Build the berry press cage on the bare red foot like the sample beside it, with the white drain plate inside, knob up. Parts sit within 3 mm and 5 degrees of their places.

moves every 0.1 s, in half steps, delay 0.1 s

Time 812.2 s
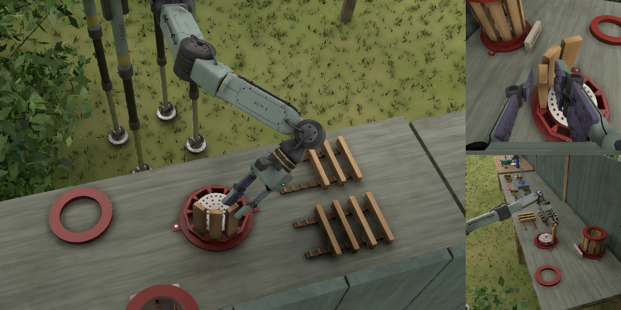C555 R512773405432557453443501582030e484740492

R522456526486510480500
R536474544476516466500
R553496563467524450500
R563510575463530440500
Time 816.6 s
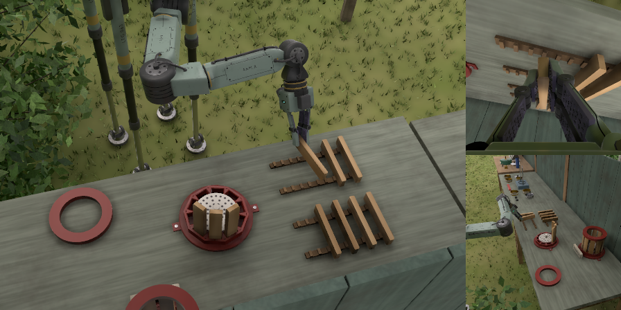C555 R553794472516581444581521554013e452751488

R394448479473430550500
R398448473473430552500e385448547
R404448467475434552500e391452555
R408450461473434552500e397458563
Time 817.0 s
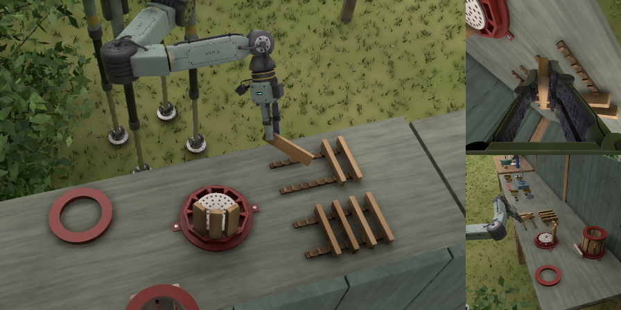C555 R532783467518576437533555577013e428741497

R410450455471436554500
R413450449471436556500
R419452443471438558500
R423454435471438560500e437484561
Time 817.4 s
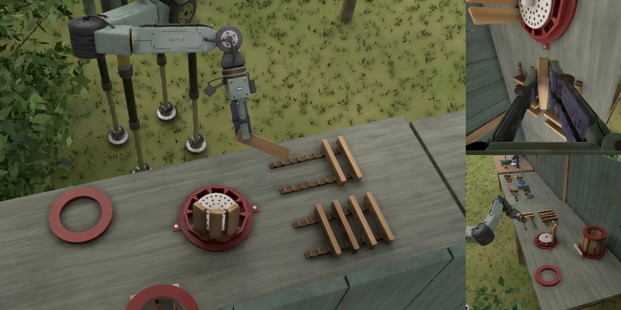C555 R513773457520570431472571565013e409736510

R427456431469442560500e445498551
R431458427469442560500e454522534
R433464419469442562500
R439472415469446562500
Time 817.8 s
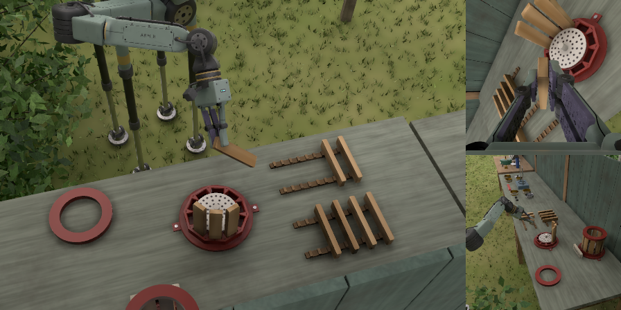C555 R500765444521564426428561532013e401737518

R443476409467448564500
R449486411469452562500e492490514
R457500418475458554500
R469514434478468542500
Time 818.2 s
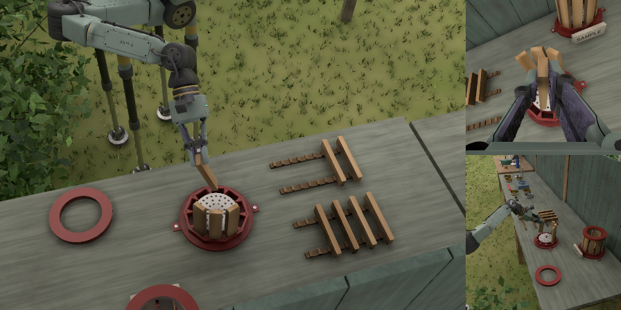C555 R486760423522557421403519486013e398737522

R484532458486480526500
R494548478492488514500
R500552494496496506500
R502544500
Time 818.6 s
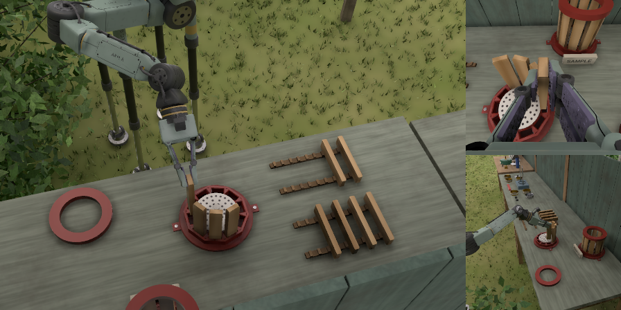C555 R483766416524554419404501473013e397740521

R502528502
hold
hold
hold
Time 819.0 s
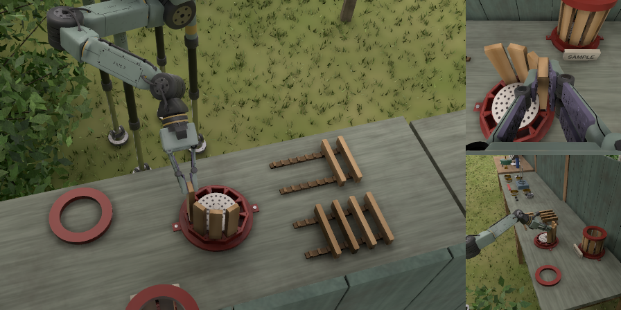C555 R483772416523553419404500473013e397743520

R500504498
R500512498
R500518500
R500524500
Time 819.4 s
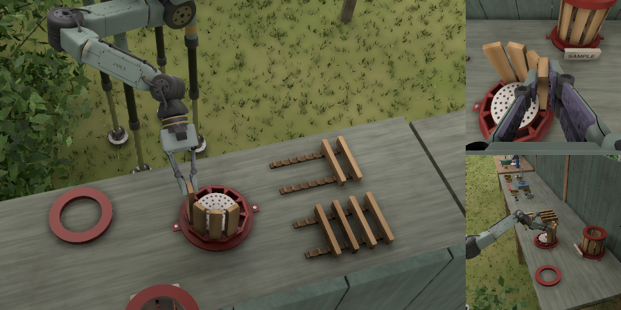C555 R483774416523553419404500473013e396745520

R500524500
R502524500502498500500
R500520502e498506500
R500514500
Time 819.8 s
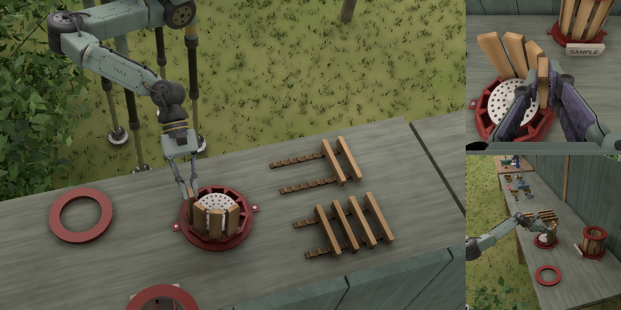C555 R483779416524554419404500472013e396747519

R500506500
hold
hold
R500502500500500500517
R500500500
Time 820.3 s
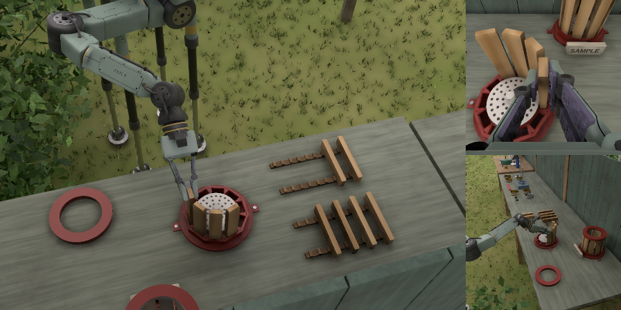C555 R483779416524554419404500472013e396747519

R500498500
R500490500
R500474500
R500456500
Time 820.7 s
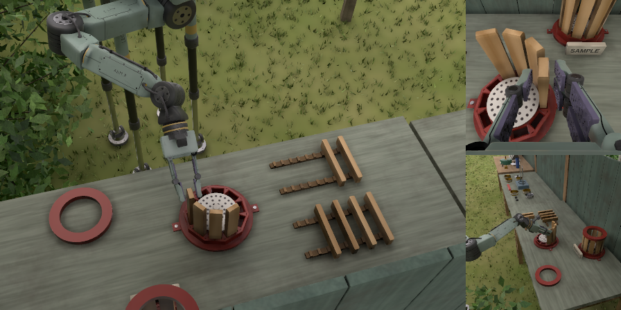C555 R483778416524554419404500472030e396746520

R504442500502504496500
R510436500504508492500e514466498
R528448502510516478500e524472486
R546464504518526464500
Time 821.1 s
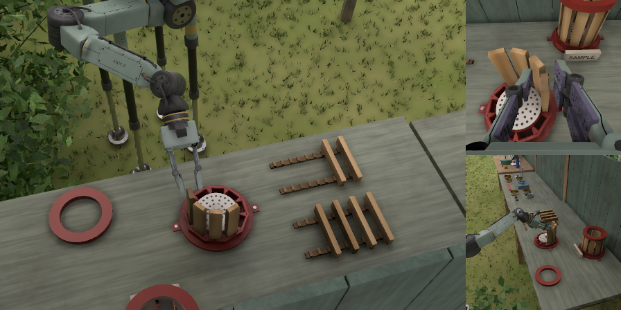C555 R484768416523554419403503474030e398741520

R566484503525538448500
R580498503529548438500
R588510505531554434500
R588518505529556436500e567520441
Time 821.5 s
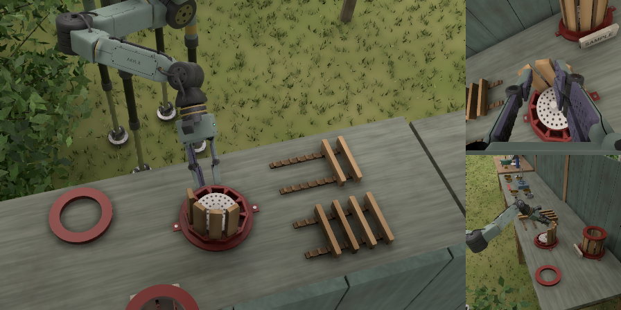C555 R499764416523560424411544508030e410743507

R586528505529558436500e571522445
R586534505529560436500e573530447
R586538505529560438500e577538449
R588540505529562438500e580536455
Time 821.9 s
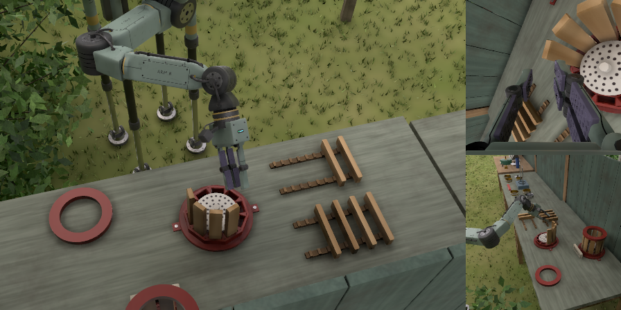C555 R517770418521567428452571552030e426749496

R586544507529564440500
R586544507529564442500
R588546507529568442500
R588546505527570442500
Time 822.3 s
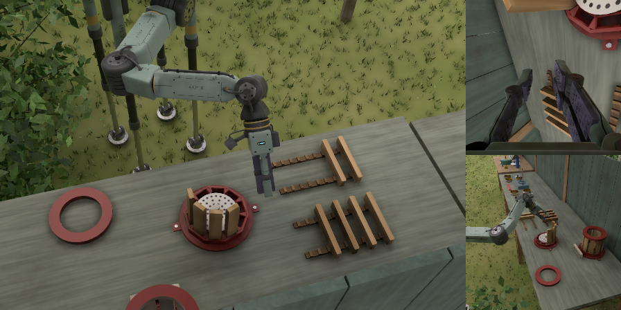C555 R535779419519573434513564575030e444758488

R588544505525570444500e592542483
R588544505527570446500e594536489
R586542505525570448500e596534493
R584540507525570450500e592532501
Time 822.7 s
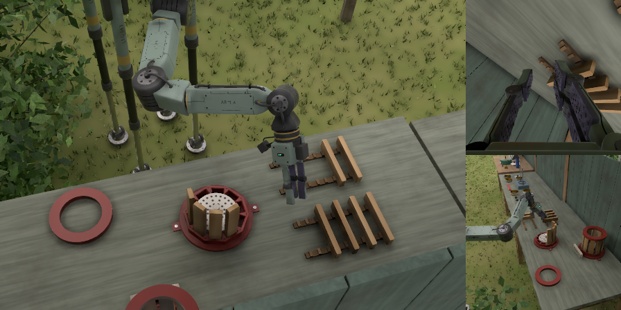C555 R554788420517579441569534564030e464766486

R574538507522564458500e586526505
R558532503516550468500
R536524502510532478500
R518518500504516488500
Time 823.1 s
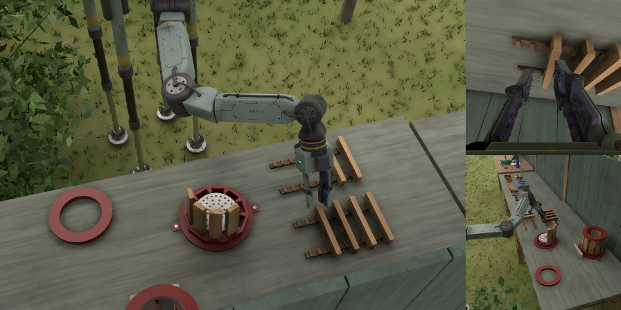C555 R567795421515582445594506535030e477770487

R506508500
hold
R500500500500500500500
hold
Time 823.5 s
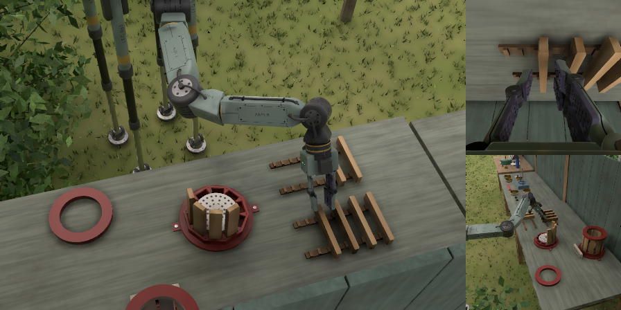C555 R569797421516582445596500527030e479771487

R500500500
R500500500
R500510500
R500524500
R500538500
R500542500
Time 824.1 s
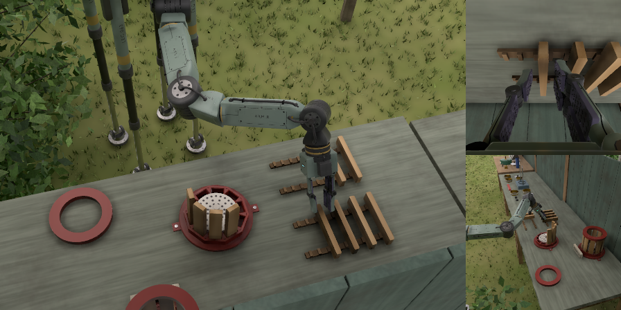C555 R569800421516582446596500528030e479773487

R500534502
R500524502500500500470
hold
hold
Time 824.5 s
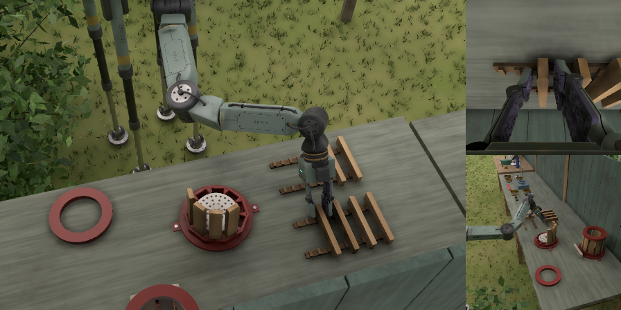C555 R569807421516582445596500528023e478777487

hold
hold
R500498498
hold
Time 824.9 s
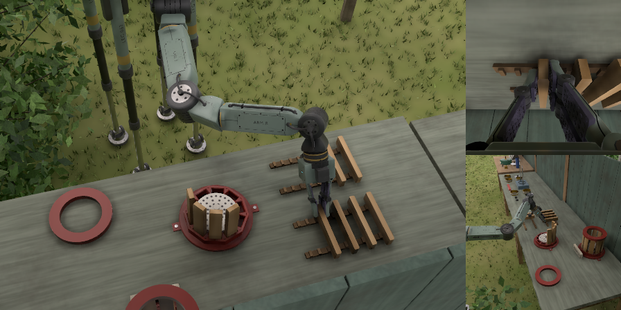C555 R569807421516582445596500528013e478777487

R500496500
R498486502
R496470504500498502500e496480498
R484458510496490510500e488466494
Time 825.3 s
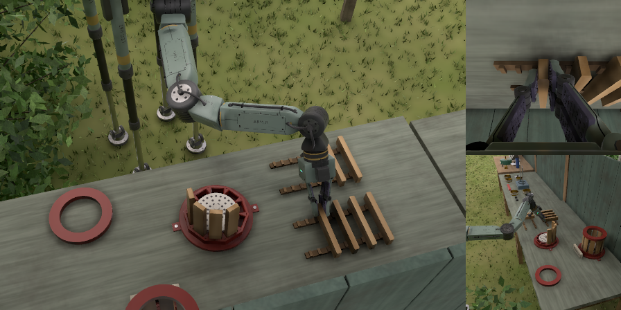C555 R569805421516582446596500528013e478777487

R470450522492480520500
R446444537486464536500
R425440549485450550500
R411438551483442560500e422440497
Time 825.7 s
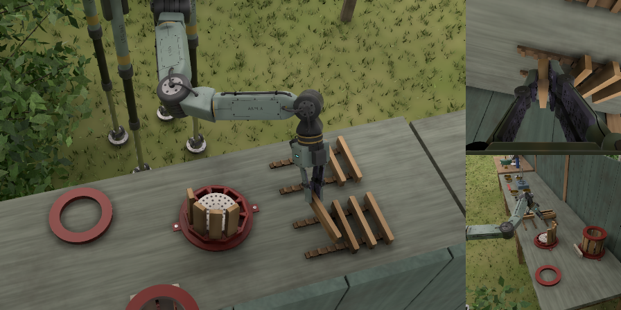C555 R561794427511581442587520545013e472770486

R405438547485438566500e422430503
R398436539485436572500e420420511
R396438531489438574500e424420519
R398438521491442576500e428420525
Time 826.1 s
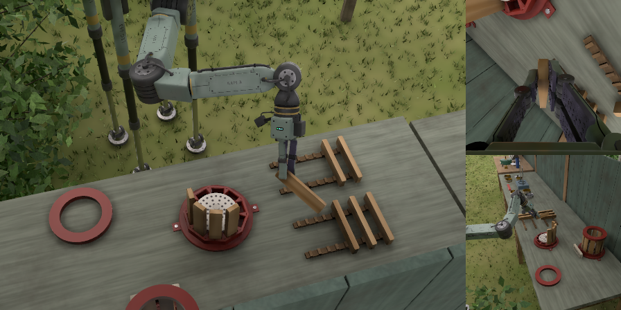C555 R541781436501576435541559569013e455756487

R398436513493442576500e430422531
R396438503495442578500e430422539
R396444495499444580500e432430543
R398450485501446580500e436434547
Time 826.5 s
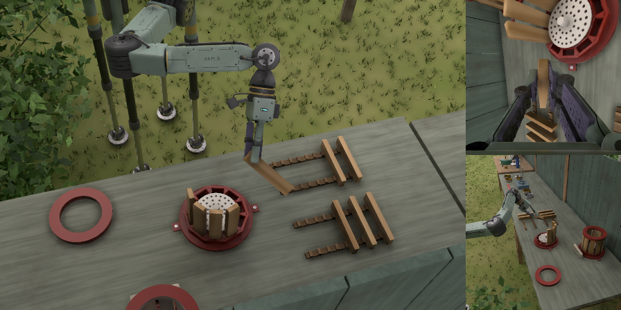C555 R517767438488569429467565569013e436737495

R396454475503448580500e439444549
R396462467505450580500e442474539
R402474461507454578500e448504525
R412488459507460570500e454514518
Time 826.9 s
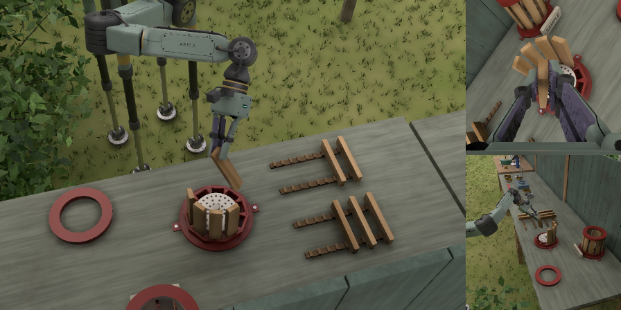C555 R496759431477562425417528548013e424731503

R430504465507470556500
R454526476504480538500
R478544486502490520500
R492556494502496508500
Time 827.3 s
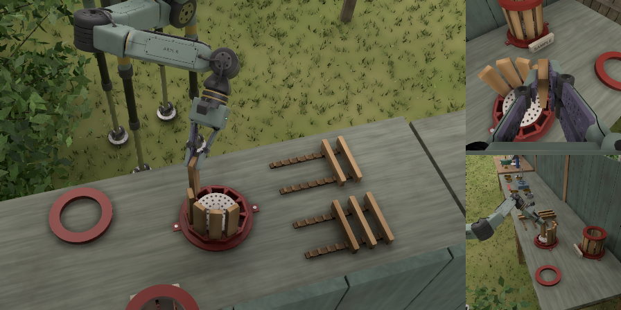C555 R486762426472557423406501535013e419732506

R498554498
R500536502
R502514502
hold
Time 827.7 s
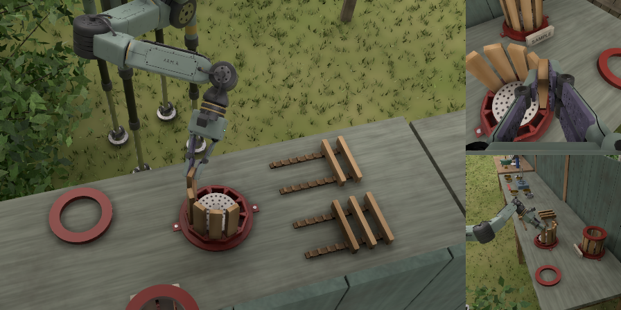C555 R485771426471557423406499534013e418736504

hold
R498504500
R498512498
R498518498
R500522500
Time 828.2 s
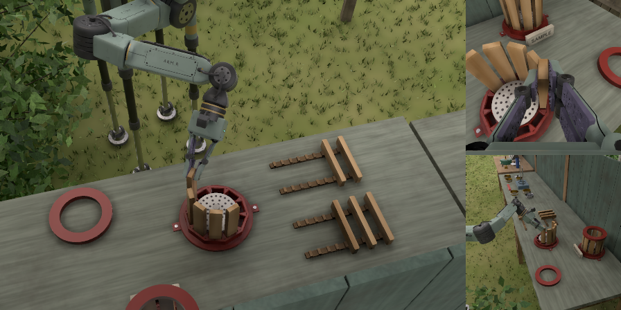C555 R485772426471557423406499534013e418737504

R500524500
R500524500
R500520500
R500514500
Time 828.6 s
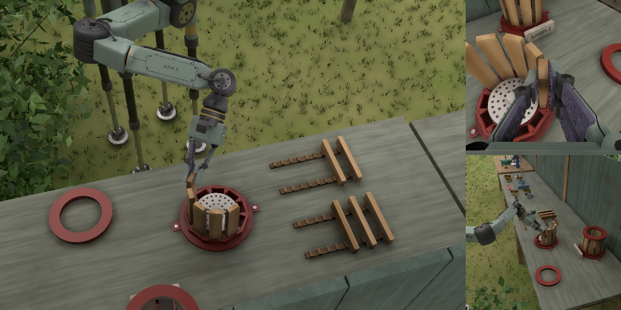C555 R485777426471557423406499534013e417739504

hold
hold
R500502500500500498517
R500500500
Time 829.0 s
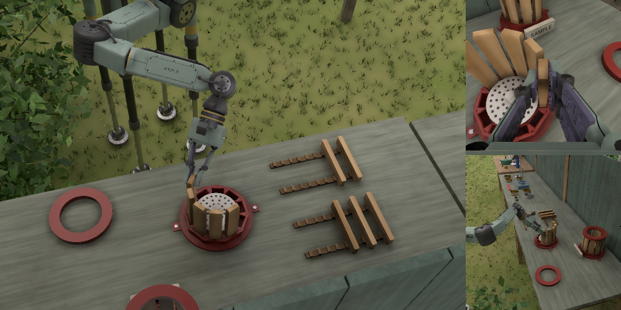C555 R485779426471557423406499534013e417740503

hold
R500492500
R500474500e502482506
R500454500e504472508
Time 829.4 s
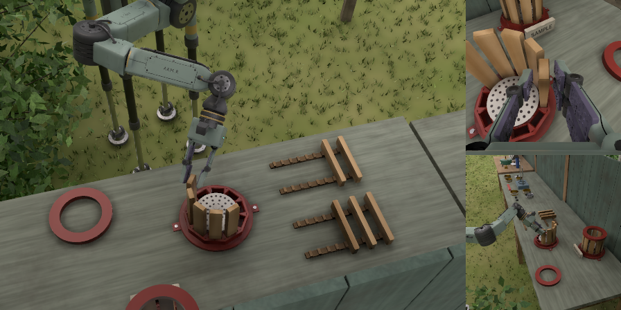C555 R485778426472557423406500534030e417740503

R504440502498502498500
R512436508498504492500
R534448518498512476500
R556466529496522460500
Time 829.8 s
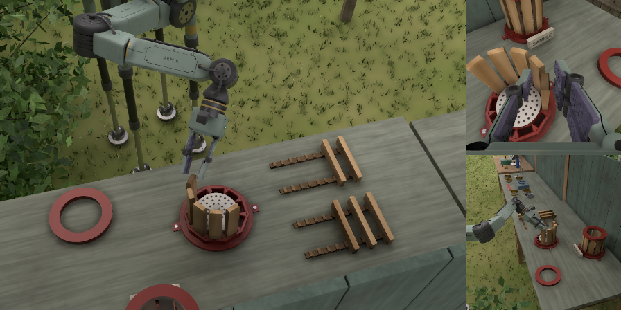C555 R487766427473557423407505536030e419734504

R582488541493532442500e546518468
R597502549493542432500
R607516555495548426500e568530457
R607528555495548426500e568518465
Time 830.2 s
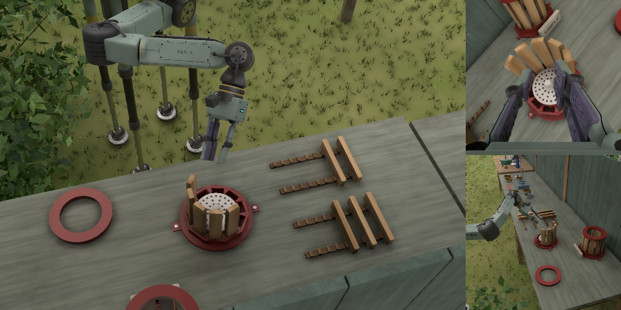C555 R501763434479563426424538553030e427738499

R611536559497552424500e568500475
R609540559501554424500e570500479
R607542557503554428500e570502481
R609548557505556428500e574516479
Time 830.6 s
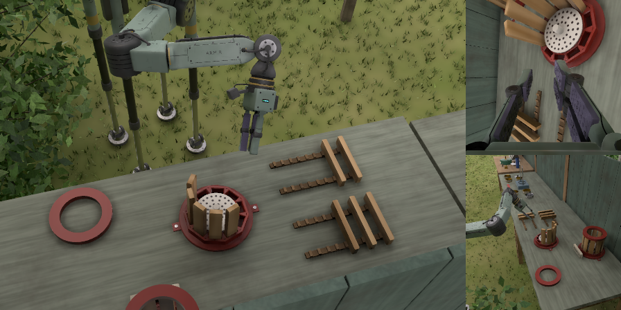C555 R524770446489571430477566571030e441740493

R611550559509558428500e576514483
R607552557511558430500e576526485
R607548555513558432500e578534487
R611552557515560434500e580530491
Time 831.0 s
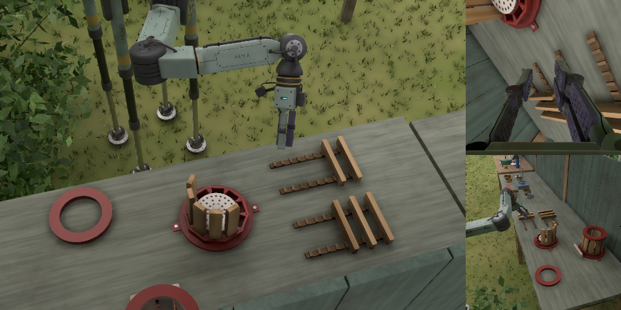C555 R546780458499577437540559571030e458743489

R607548555517562438500e580534495
R603544557517562440500e580548497
R589542547517552448500e568556499
R570536537516542458500e550546501
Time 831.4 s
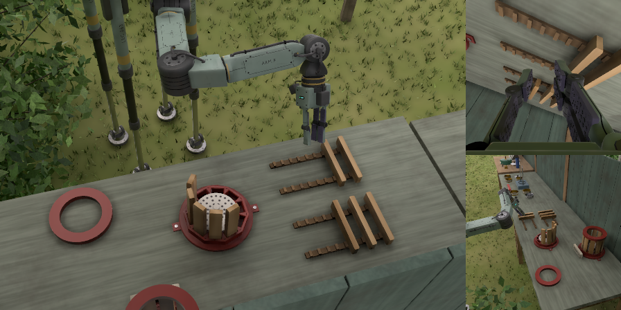C555 R569790470509582444585523547030e475751488

R542528522510526474500
R522520512504514486500
R506512504
R502504502
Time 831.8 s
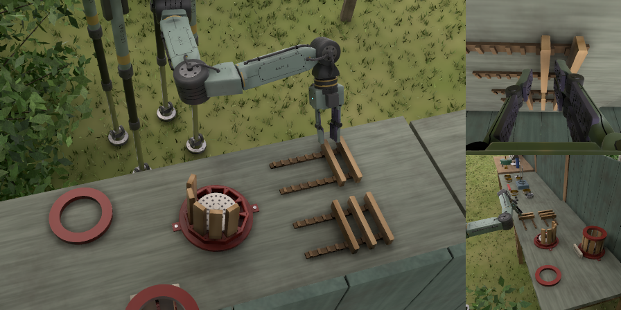C555 R580797475515584448596500527030e483759488

hold
hold
R500510500
R498524500
R498538500
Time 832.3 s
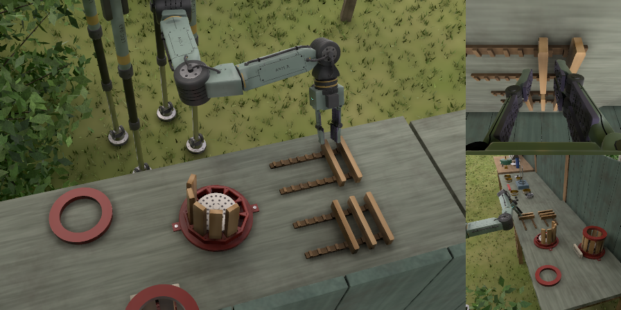C555 R580798476515584448596500528030e483760488

R500540500
R500532500
R500522500500500500470
R500512500
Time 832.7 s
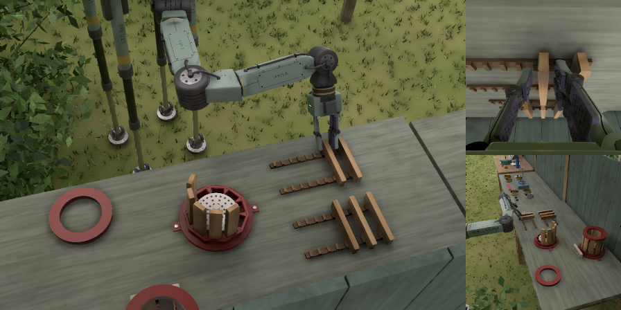C555 R580805476515584448596500528030e483763488

R500502500
hold
hold
hold
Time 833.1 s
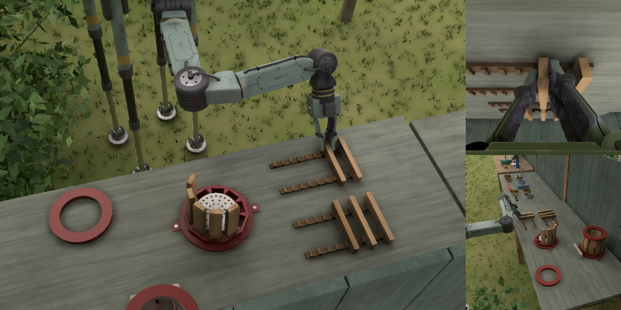C555 R579807476515584448596500528014e483764488

hold
hold
R500484498
R498470496500498502500e502476502
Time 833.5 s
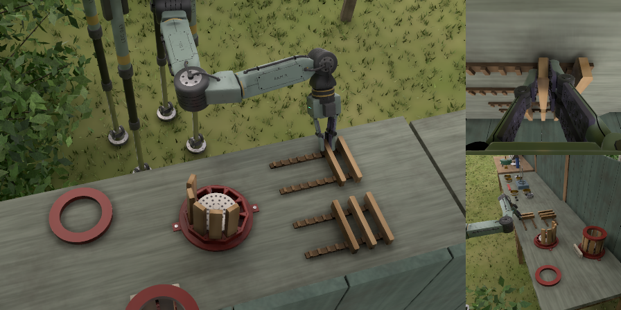C555 R579806476515584448596500528013e483764488

R488460490496490510500
R476456478492478520500
R460452458486462534500
R443452443483450548500e460442500
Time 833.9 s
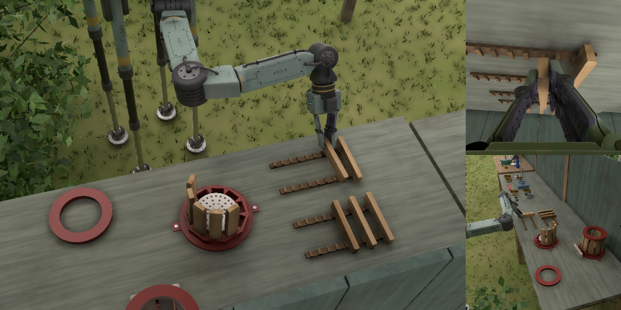C555 R577799473513584447593508535013e481758488

R433452435481442558500e452430505
R427452429481438564500e452430509
R425452427483438568500e452436513
R425452427485438570500e454440514
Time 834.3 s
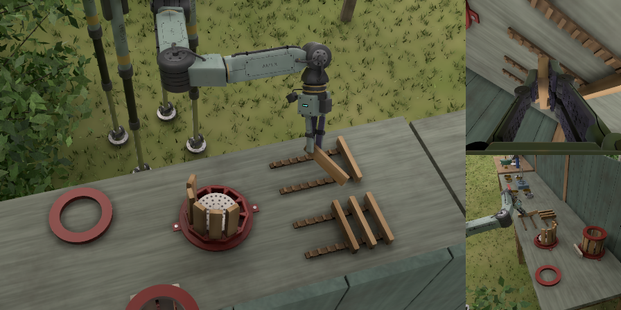C555 R564789460504579439562546564013e472745489

R427454429489440570500e458444516
R423454425489440576500e458462512
R425456427493442576500e462476510
R425460427495444578500e464490506
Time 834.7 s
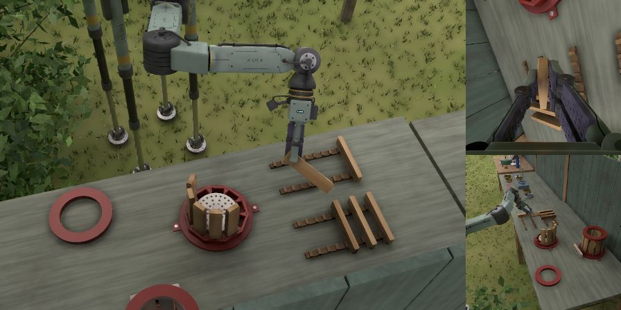C555 R546778443491572431492569572013e460734492

R425462427497446580500e466494504
R427468427501448580500e468502502
R425476427503450582500e470504502
R427484429505454580500e468506502
